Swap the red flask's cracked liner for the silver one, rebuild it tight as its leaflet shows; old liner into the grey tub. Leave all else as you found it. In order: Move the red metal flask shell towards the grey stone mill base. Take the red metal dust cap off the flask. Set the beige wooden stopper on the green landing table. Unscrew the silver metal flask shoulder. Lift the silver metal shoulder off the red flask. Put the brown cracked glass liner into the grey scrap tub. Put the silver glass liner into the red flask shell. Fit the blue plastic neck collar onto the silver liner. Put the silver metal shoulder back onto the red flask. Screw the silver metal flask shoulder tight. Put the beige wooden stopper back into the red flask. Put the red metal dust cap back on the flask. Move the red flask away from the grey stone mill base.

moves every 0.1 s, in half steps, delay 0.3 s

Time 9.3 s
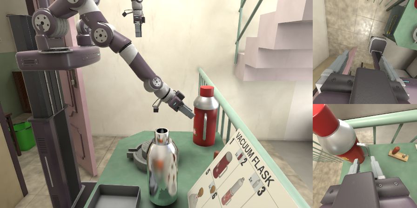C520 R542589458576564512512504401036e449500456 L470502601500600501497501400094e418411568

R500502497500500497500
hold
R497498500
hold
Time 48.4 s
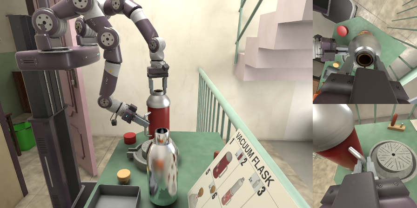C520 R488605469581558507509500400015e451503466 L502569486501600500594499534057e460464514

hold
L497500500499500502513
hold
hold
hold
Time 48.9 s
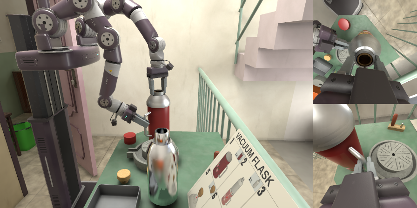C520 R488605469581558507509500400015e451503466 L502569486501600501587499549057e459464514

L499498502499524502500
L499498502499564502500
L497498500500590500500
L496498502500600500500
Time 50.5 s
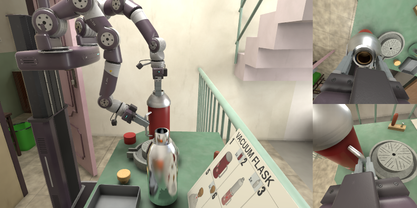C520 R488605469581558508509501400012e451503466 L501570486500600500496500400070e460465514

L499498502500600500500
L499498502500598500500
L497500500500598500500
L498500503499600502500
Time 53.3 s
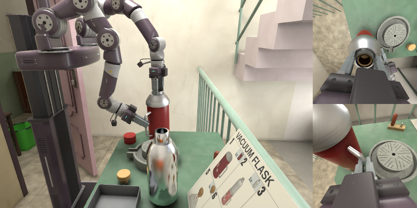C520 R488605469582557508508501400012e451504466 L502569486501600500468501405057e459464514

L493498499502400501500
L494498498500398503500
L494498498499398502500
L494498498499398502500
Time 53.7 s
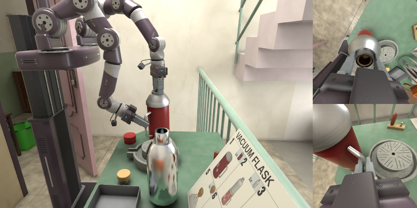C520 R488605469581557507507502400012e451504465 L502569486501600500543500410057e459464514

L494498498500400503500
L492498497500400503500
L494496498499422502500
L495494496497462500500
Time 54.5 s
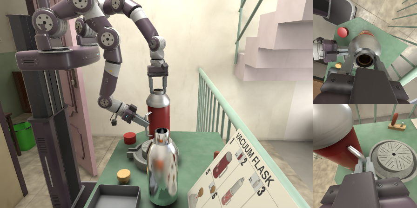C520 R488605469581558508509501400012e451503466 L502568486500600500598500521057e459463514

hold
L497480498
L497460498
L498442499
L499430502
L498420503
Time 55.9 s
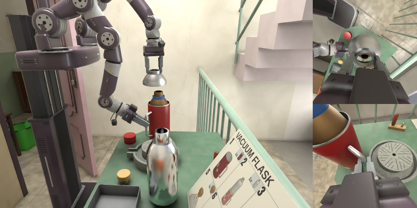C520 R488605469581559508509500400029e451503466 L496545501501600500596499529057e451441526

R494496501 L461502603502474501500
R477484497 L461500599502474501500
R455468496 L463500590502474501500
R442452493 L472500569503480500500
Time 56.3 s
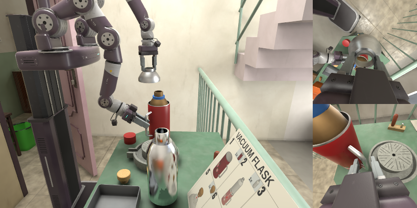C520 R489605469581558507509499400037e451503466 L488546523500600500590500545057e448434538

R443440489502502501536 L482500547503486500500
R472426484500506513500 L490500523
R506414479498508526500
R526408477498508532500
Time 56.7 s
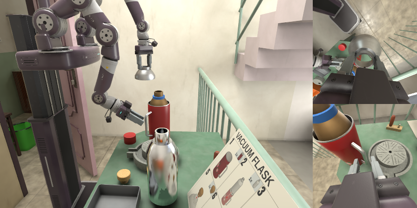C520 R480599469581558507509499400037e449498466 L481547542500600499580500560057e445430548

R532406474500510533500
R536408477499510534500
R539410482500506536500
R553428500499500537500
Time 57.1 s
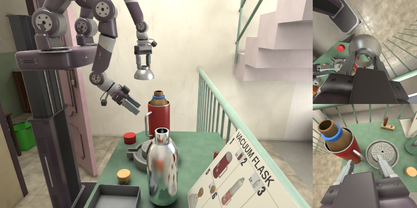C520 R479581464571571503504500400073e450472463 L480547545500600500578500562057e445430549

R562452518499496537500 L499498502
R552474528499494527500
R535490527499494517500
R525496527499494514500
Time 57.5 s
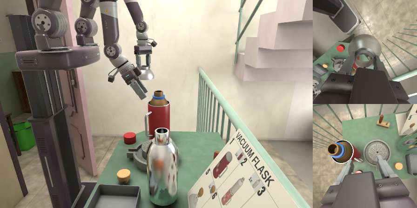C520 R489563461550587500500500400073e446445461 L480547545500600500578500562057e445430549

R520496526500492513500e535498514 Le498500499
R520498526500492510500
R519496525500494510500
R510496523498496509500
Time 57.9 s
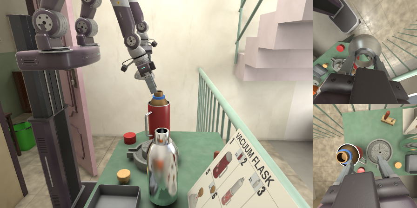C520 R498560466535594501505500400073e449443464 L481547545500600500578500562057e445430549

R502500524499494504500
R498500526502494504500
R497500520499496507500
R499500517498496506500
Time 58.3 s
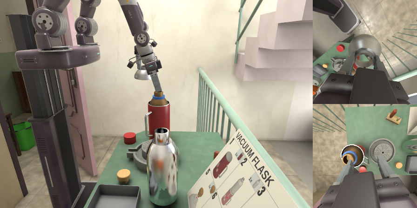C520 R502560471527596502510500400073e454443467 L481547545500600500578500562057e445430549

R502498517498494506500
R500500520499494507500
R501498521501494506500
R501498528499492507500
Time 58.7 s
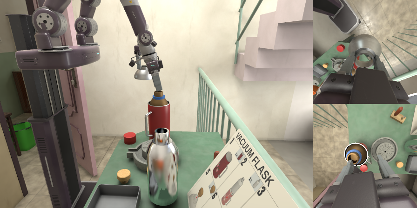C520 R502560476523597503513500401073e455443470 L480547545500600500578500562057e445430549

R497500540497490513500
R496498538497492510500
R497498518499496504500
R498498503
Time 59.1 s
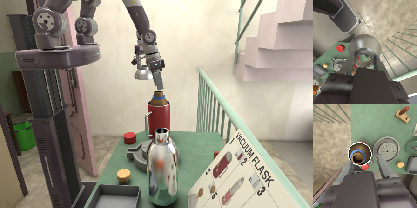C520 R503560481517599503519500402073e456445473 L481547545500600500578500562057e445430549

hold
hold
hold
hold
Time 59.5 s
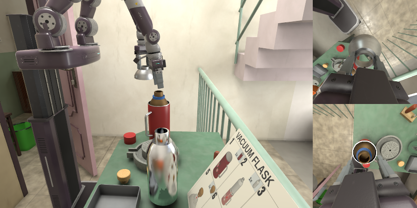C520 R503561486512599502522499403073e457446476 L481547545500600500578500562057e445430549

R500498497 L498498499
hold
L497498498
hold
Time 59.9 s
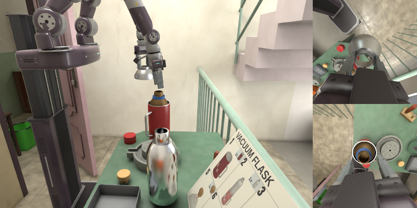C520 R503561486512599502522500403073e457446476 L481547545500600500578500562057e445430549

hold
R498522506500498500500
R497546510
R498554506500498500500
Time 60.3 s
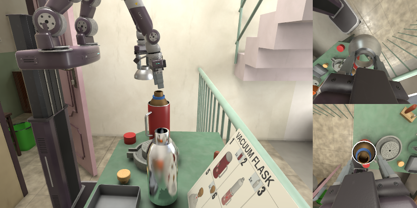C520 R503560485512599502522500403073e457446475 L480547545500600500578500562057e445430549

R499548502
R496528499 L498498499
R496506499
R496498499
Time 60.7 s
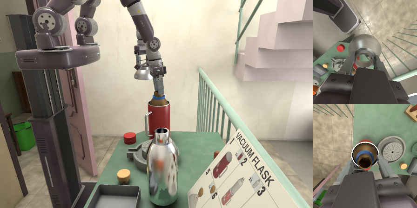C520 R503570487511599502524500403073e460452477 L481547545500600500578500562057e445430549

hold
hold
R498498499500500500469
hold
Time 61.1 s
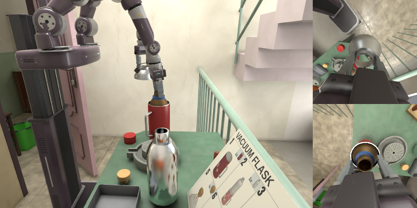C520 R503572487512599503524500403073e461455477 L480547545500600500578500562057e445430549

hold
hold
R498490499
R498474499500500500493
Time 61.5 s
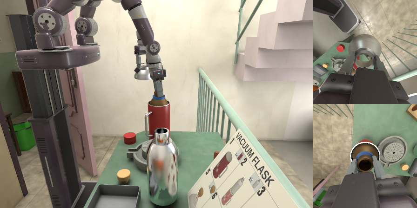C520 R503572487512599503524500403046e461455477 L481547545500600500578500562057e445430549

R498452499500500500504
R498434499
R497420500
R497410500
R497408500
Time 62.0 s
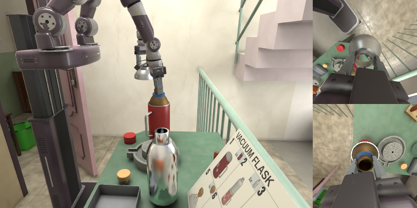C520 R503567487511599502524500403046e460451477 L481547545500600500578500562057e445430549

R500406500
R500406500
R498404499501500498500
R499404502
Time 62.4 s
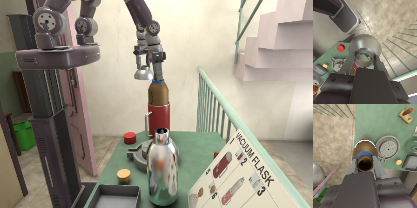C520 R503549487511599502524500403046e452439475 L481547545500600500578500562057e445430549

R499406502
R500420500
R500440500
R500460500
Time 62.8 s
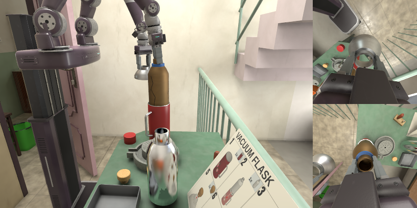C520 R503529487511599503524500403046e443428473 L481547545500600500578500562057e445430549

hold
hold
hold
R496496499
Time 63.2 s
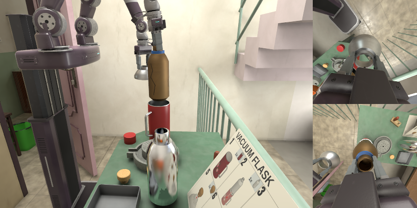C520 R503516487512599503524500403046e438423472 L481547545500600500578500562057e445430549

hold
hold
R496494499
hold
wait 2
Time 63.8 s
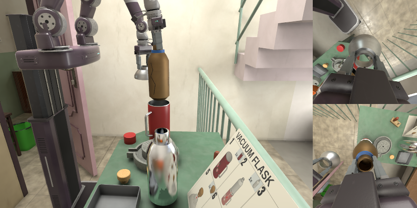C520 R503516487512599503524500403046e438423471 L481547545500600500578500562057e445430549

R490492477500506500500
R482488451500512500500
R475486425500518500500
R471488410500522500500
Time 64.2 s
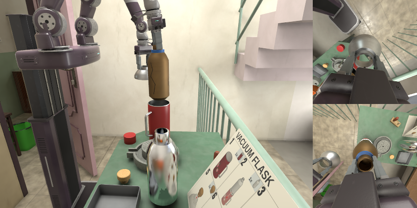C520 R503516486512599503523500403046e438423471 L481547545500600500578500562057e445430549

R469492400500526500500
R467500399499528502500
R469508400497530500500
R469514400497530500500
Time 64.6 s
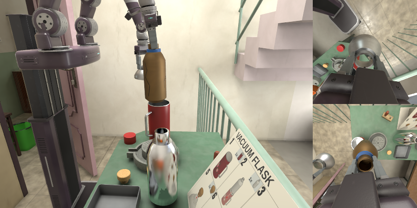C520 R497514469512599502509501400046e433419465 L481547545500600500578500562057e445430549

R467520402499530502500
R467528402499532502500
R469534403500532500500
R469540406500530500500
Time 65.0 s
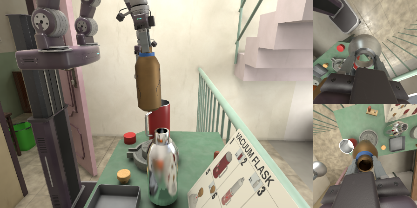C520 R491517447512599498487500401046e429417457 L481547545500600500578500562057e445430549

R470542408499528502500
R470542411499528502500
R470544411499528502500
R471544410499528502500
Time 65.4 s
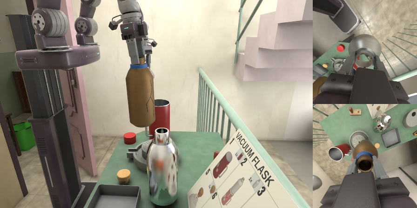C520 R484525426512599496464501407046e430420448 L481547545500600500578500562057e445430549

R470544408500528500500
R468544410498528499500
R470542411498526499500
R470542411500524500500
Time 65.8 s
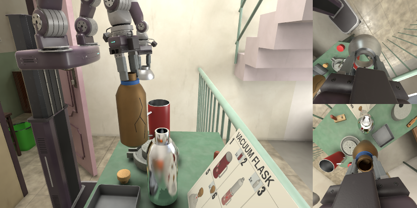C520 R478536407510599494445500416046e433425437 L481547545500600500578500562057e445430549

R472542412499522502500
R472542412497522500500
R474538419498520499500
R479532433498516499500
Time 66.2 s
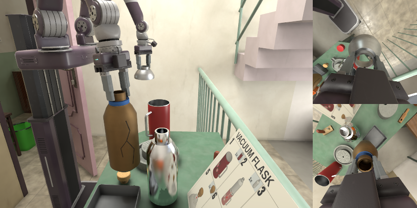C520 R472546387508599492431500428046e435434424 L481547544500600500578500562057e445430549

R484520452498512499500
R488510470
R494502488498502499500
R497498500
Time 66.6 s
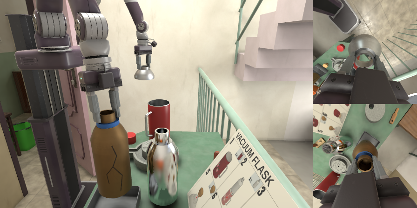C520 R467555370507599491421500438046e434444412 L481547544500600501578500562057e445430549

hold
hold
hold
hold
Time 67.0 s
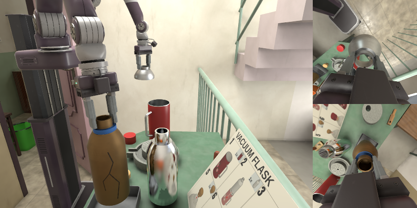C520 R466556368507599490420500440046e434446410 L481547545500600501578500562057e445430549

hold
R499494504
hold
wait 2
R492516501500502500500
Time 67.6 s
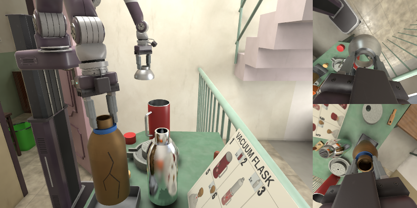C520 R466556368507599490420500440046e434446410 L481547544500600501578500562057e445430549

R487538500500504500500
R489552501
R493554502
R495542504
R498530503
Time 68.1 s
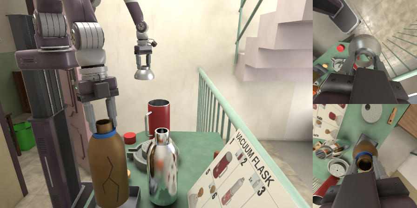C520 R465561367507599490419500441046e434449408 L481547545500600500578500562057e445430549

R498522503
R498516503
R496508505
R498502503500500500526
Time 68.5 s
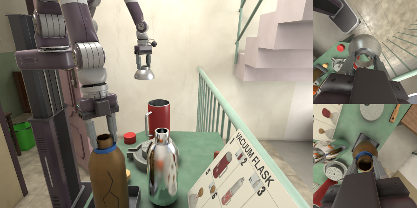C520 R464571367507599490419500441046e436457405 L481547544500600501578500562057e445430549

hold
hold
hold
R496492502
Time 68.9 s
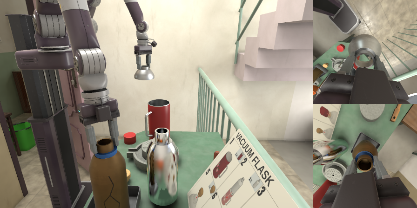C520 R464574368507599490419500441067e437459405 L481547545500600501578500562057e445430549

R496472502
R502452504
R520446513500494500500
R544450524500488500500
